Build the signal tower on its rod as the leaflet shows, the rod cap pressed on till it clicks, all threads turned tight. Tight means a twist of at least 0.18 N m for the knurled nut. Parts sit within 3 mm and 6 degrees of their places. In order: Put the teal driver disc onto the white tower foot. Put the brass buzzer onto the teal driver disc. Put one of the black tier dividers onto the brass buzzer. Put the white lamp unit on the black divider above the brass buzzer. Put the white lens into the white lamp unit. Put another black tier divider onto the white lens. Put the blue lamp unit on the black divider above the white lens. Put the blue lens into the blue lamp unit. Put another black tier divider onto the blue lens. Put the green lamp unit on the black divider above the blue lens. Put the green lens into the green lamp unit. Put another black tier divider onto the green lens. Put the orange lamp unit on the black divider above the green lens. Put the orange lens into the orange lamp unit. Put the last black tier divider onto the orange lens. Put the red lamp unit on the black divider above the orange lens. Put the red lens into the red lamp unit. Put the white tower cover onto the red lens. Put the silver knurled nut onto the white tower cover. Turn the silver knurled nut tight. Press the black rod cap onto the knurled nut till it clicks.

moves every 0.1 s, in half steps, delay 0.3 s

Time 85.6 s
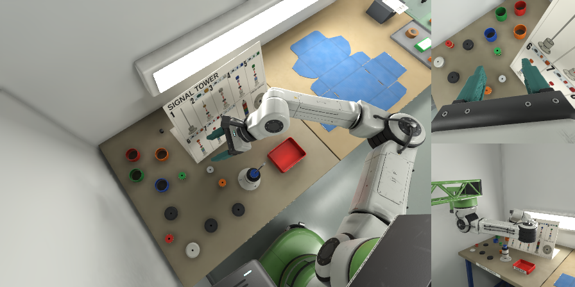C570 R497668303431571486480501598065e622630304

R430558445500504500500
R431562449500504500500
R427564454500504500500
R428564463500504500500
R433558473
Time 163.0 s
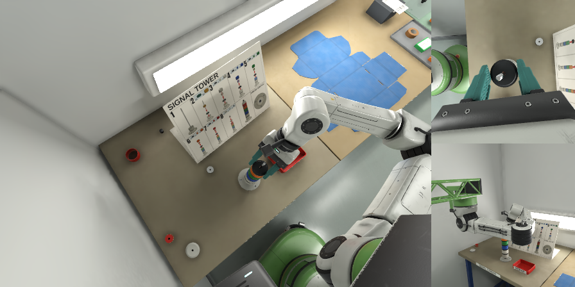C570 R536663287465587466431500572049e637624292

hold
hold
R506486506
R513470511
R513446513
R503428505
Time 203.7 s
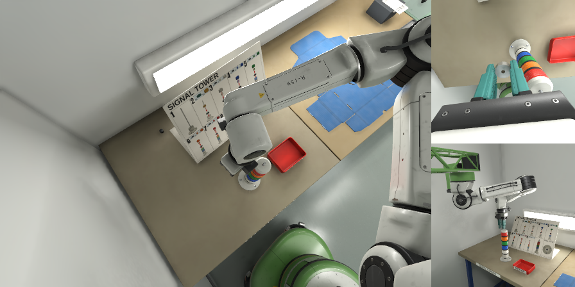C570 R519655288500600500577500564027e590570316

R558476503501520498500
R541498503501514498500
R524512504500510500500
R509512503
hold
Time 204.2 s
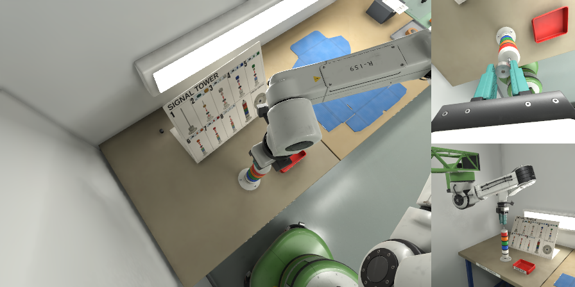C570 R536642288500600500589500546027e611558306

R500500500
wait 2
R500506500
R500512500
R500514500
R500516500
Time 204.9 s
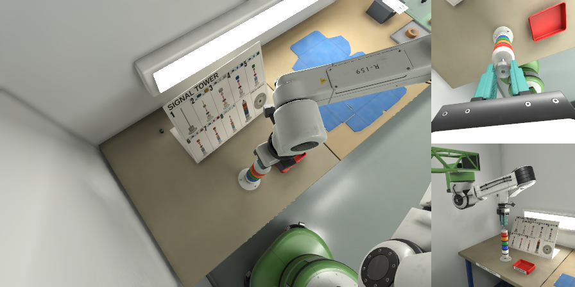C570 R538644288500600500590500543027e614559304

R500520500
R500524500
R500522500
R500518500
R500510500
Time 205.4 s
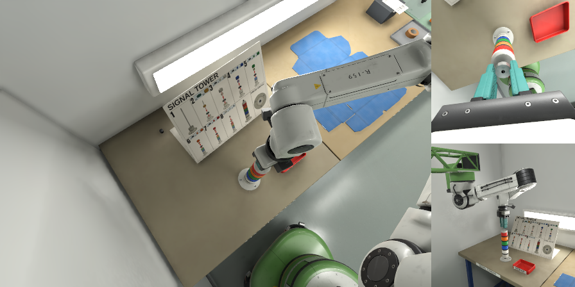C570 R538649288500600500590500543027e613561306

hold
hold
R500502500500540500500
R500502500500580500500
R500502500500598500500
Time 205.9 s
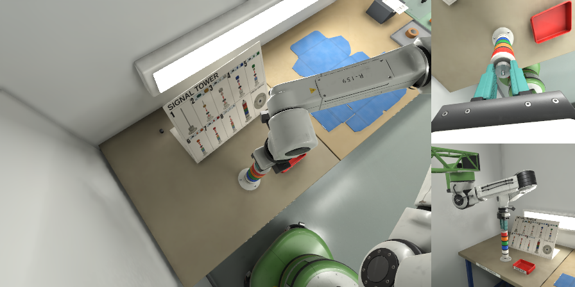C570 R538652288500600500590500543027e613564307

R500502500500600500500
R500502500500600500500
R500502500500600500500
R498502499500600500500
R498502499500594500500
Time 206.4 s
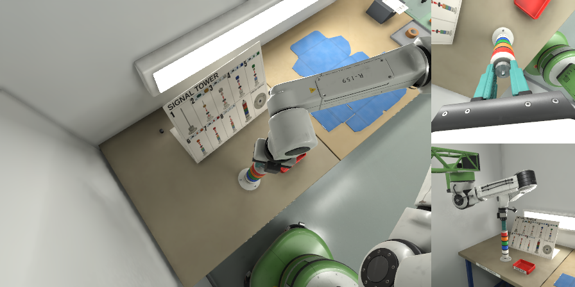C570 R538652288500600500596500472027e613564307

R498502499500562500500
hold
hold
hold
R498502499500500500510
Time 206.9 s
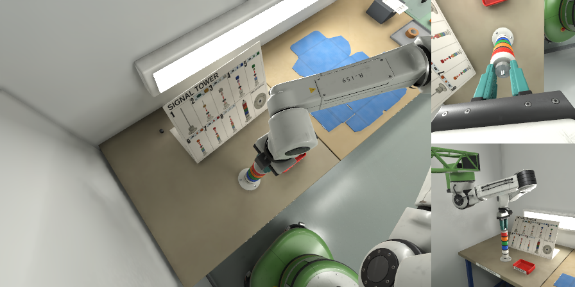C570 R538652288500600500554500416027e612563307

R498502499500500500508
hold
hold
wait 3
R502502501
R502504501500478500500
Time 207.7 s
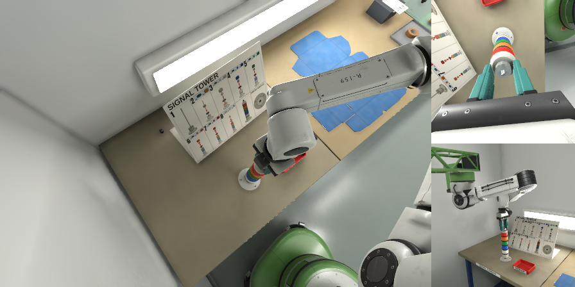C570 R538652288501600500554499416035e612563307

R500502500500436500500
R500500500500404500500
R500500500500394500500
R501500498500392500500
R501500498500392500500
R500498500500392500500
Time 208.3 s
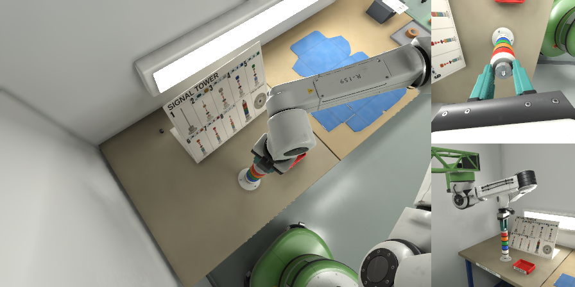C570 R538653289501600500583499444035e612564307

R500498500500392500500
R500500500500392500500
R500500500498394499500
R500500500498394499500
R500500500500392500500
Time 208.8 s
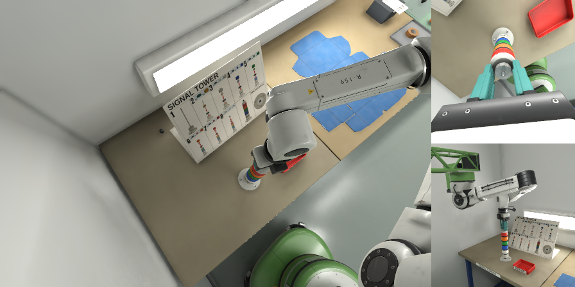C570 R538653288500600500593499538035e612564307

R500500500499392502500
R500498500500392500500
R500498500500392500500
R501500498500392500500
R501500498498394499500
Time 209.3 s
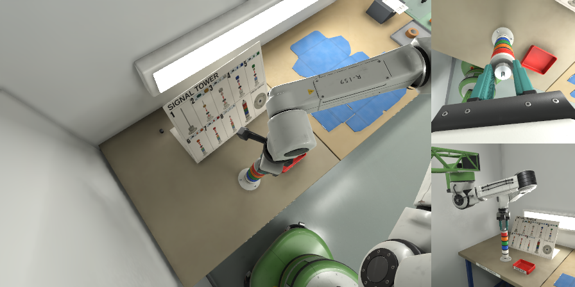C570 R538653289500600500520500598035e612564307

R500500500500394500500
R500500500500392500500
R500500500500392500500
R500498500500392500500
R500498500500392500500
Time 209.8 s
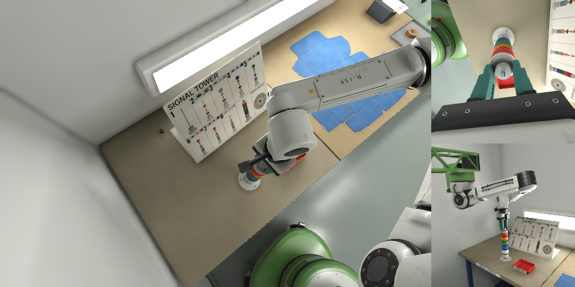C570 R538653288500600500430500572035e612564307

R500500500500392500500
R500500500500392500500
R500500500500394500500
R501500498501394498500
R500500500501392498500
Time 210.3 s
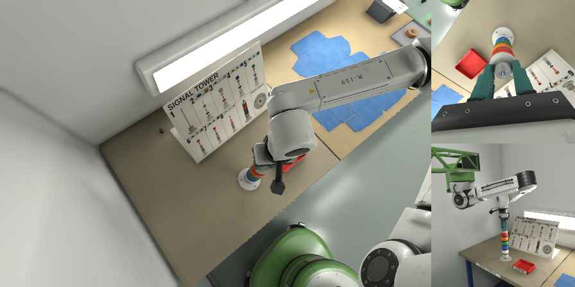C570 R538653289500600500402500481035e613564307

R500498500500392500500
R500498500498416499500
R501500498500458500500
R500500500500488500500
hold
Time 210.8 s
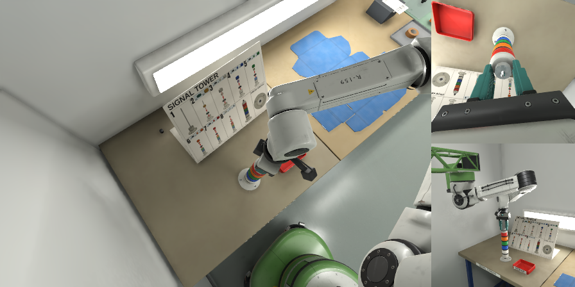C570 R538653289500600500461500408035e612564307

R500500500500500500465
hold
hold
hold
hold
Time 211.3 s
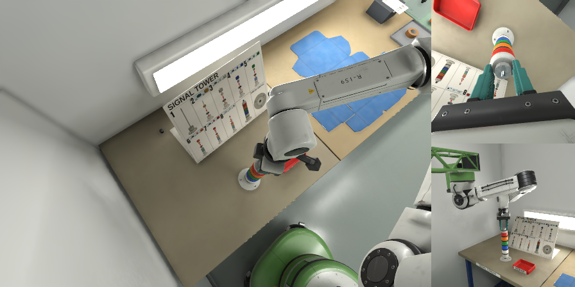C570 R538653288500600500479500402035e612564307

hold
R500498500500524500500
R500498500500566500500
R500498500500596500500
R500498500500606500500
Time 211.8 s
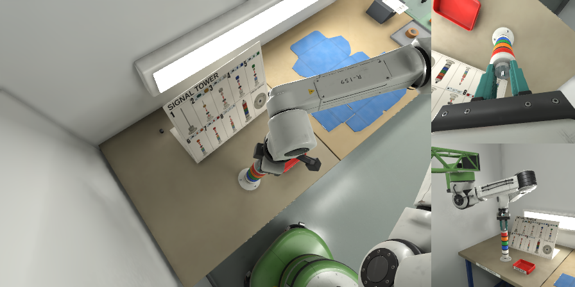C570 R538653288500600500477500403027e612564307

R500498500500608500500
R500498500500608500500
R500498500500608500500
R500498500500608500500e500504500
R500498500500608500500
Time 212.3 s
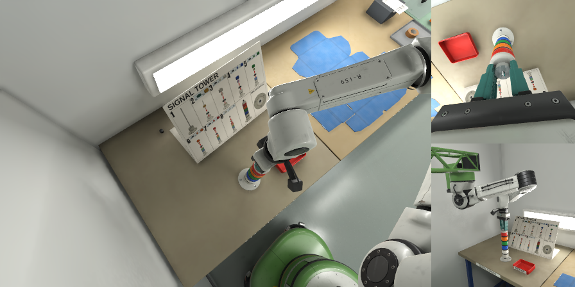C570 R538653289500600500411500455027e612564307

R500498500500608500500
R498498499500608500500
R498498499500608500500
R498498499500606500500
R498498499500606500500
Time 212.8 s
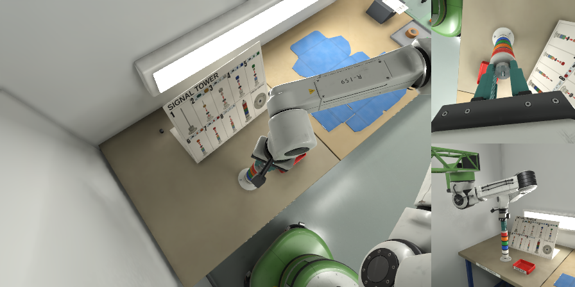C570 R538653289500600500413500550027e613564307

R498498499500608500500
R498498499500608500500
R498498499500608500500
R498498499500608500500
R498498499500608500500
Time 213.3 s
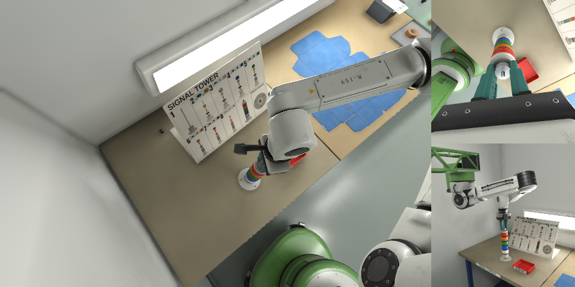C570 R538653288500600500493500600026e613564307

R498498499502608501500
R498498499502608501500
R500498500500606500500
R500498500500606500500
R500498500500608500500
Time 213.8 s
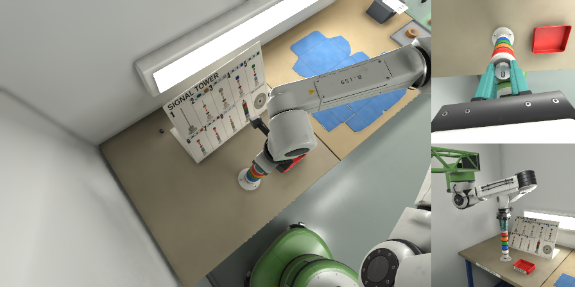C570 R538653288500600500579500561026e612564307

R500498500500608500500
R500498500500608500500
R500498500500608500500
R500496500500608500500
R500496500500584500500
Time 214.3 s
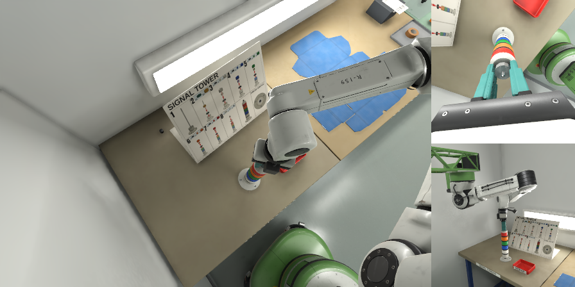C570 R538653288500600500595500468026e612564307

R500496500500542500500
R500496500500512500500
hold
hold
hold
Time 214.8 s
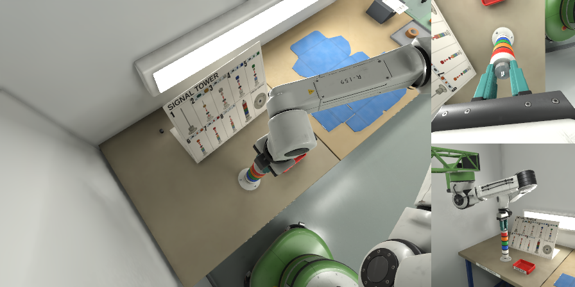C570 R538653288500600500554500416026e612564307

hold
R500494500
hold
hold
R500494500500500500510
R500494500500500500509
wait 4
R502500501500476500500
R502500501500434500500
R500500500500404500500
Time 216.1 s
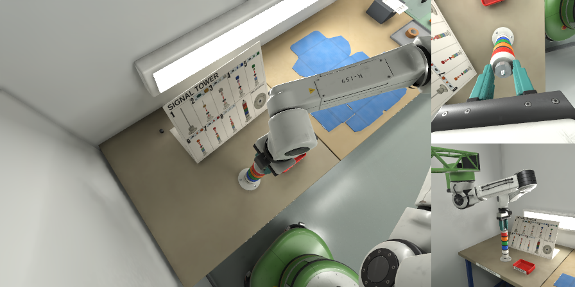C570 R538652288500600500554500416035e612563307

R500498500500394500500
R500498500500394500500
R500500500500394500500
R500500500500392500500
R501500498500392500500
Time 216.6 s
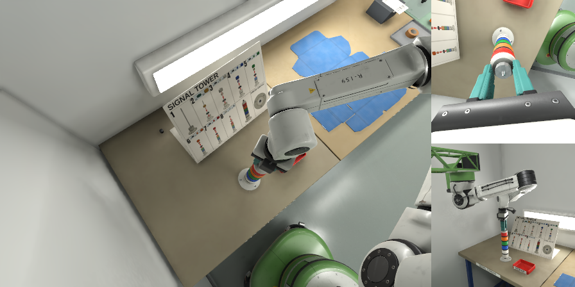C570 R538652289500600500592500461035e612563307

R501498498500392500500
R500498500500392500500
R500500500500392500500
R500500500500392500500
R500500500500392500500
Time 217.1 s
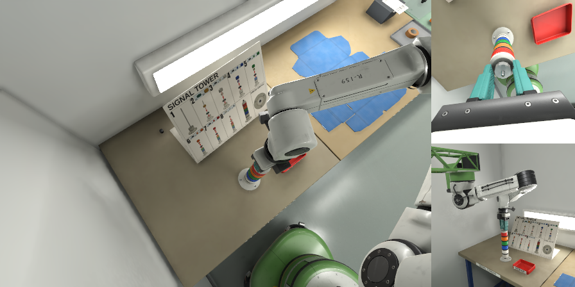C570 R538652288500600500584500555035e612563307

R500498500500394500500
R500498500498394499500
R500500500498392499500
R500500500500392500500
R501500498500392500500
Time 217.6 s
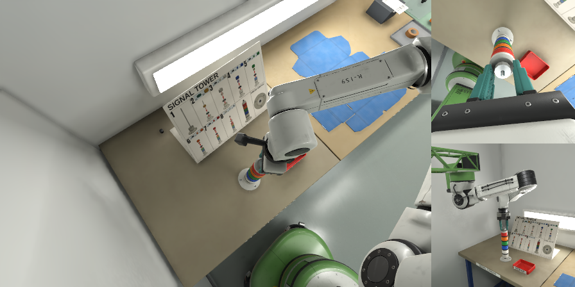C570 R538652289500600501501499600035e612564307

R501498498500392500500
R500500500500392500500
R500500500500394500500
R500500500498394499500
R500498500498392499500
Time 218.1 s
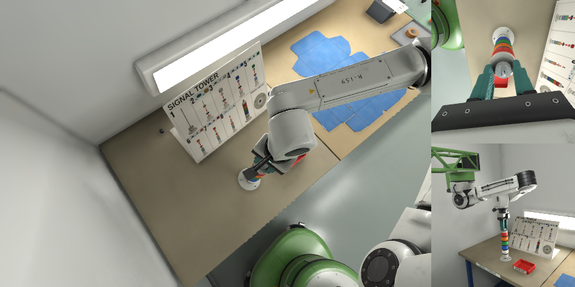C570 R538652288500600500417500556035e612564307

R500498500500392500500
R500500500500392500500
R500500500500392500500
R500500500500392500500
R501498498500394500500
